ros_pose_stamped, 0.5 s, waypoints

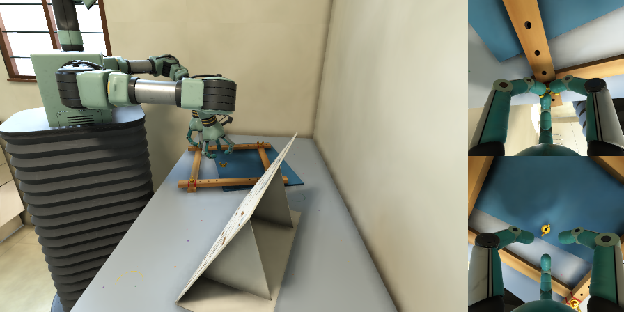R 487 -100 70, 32 8 -94, -27 -95 -17, 42, tips 0 -29 133, 25 15 133, -25 14 133. L 459 111 28, -1 1 -100, -10 -99 -1, 10, tips 0 15 131, 8 -5 130, -12 -8 132. Base. Camera 131 -1026 500, 38 83 -41, 91 -40 1
right_pose: {position: {x: 0.4871, y: -0.0998, z: 0.0703}, orientation: {x: -0.975, y: 0.148, z: -0.154, w: 0.066}}
right_gripper: {position: 0.0423}
right_thumb: {thumb_x: 0.0000, thumb_y: -0.0289, thumb_z: 0.1329}
right_index: {index_x: 0.0255, index_y: 0.0148, index_z: 0.1330}
right_middle: {middle_x: -0.0253, middle_y: 0.0144, middle_z: 0.1328}
left_pose: {position: {x: 0.4587, y: 0.1109, z: 0.0285}, orientation: {x: -0.999, y: 0.052, z: 0.006, w: 0.007}}
left_gripper: {position: 0.0097}
left_thumb: {thumb_x: 0.0000, thumb_y: 0.0153, thumb_z: 0.1307}
left_index: {index_x: 0.0076, index_y: -0.0047, index_z: 0.1299}
left_middle: {middle_x: -0.0122, middle_y: -0.0076, middle_z: 0.1318}
base: {forward: 0.0000, left: 0.0000, turn_left: 0.000}

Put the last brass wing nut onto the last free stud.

right_pose: {position: {x: 0.4998, y: -0.0968, z: 0.0098}, orientation: {x: -0.984, y: 0.180, z: 0.002, w: 0.000}}
right_gripper: {position: 0.0428}
right_thumb: {thumb_x: 0.0000, thumb_y: -0.0290, thumb_z: 0.1331}
right_index: {index_x: 0.0256, index_y: 0.0149, index_z: 0.1329}
right_middle: {middle_x: -0.0256, middle_y: 0.0143, middle_z: 0.1330}
left_pose: {position: {x: 0.4591, y: 0.1114, z: 0.0280}, orientation: {x: -0.999, y: 0.051, z: 0.006, w: 0.006}}
left_gripper: {position: 0.0001}
left_thumb: {thumb_x: 0.0010, thumb_y: 0.0074, thumb_z: 0.1255}
left_index: {index_x: -0.0011, index_y: -0.0085, index_z: 0.1253}
left_middle: {middle_x: -0.0019, middle_y: 0.0074, middle_z: 0.1198}
base: {forward: -0.0001, left: 0.0000, turn_left: 0.001}
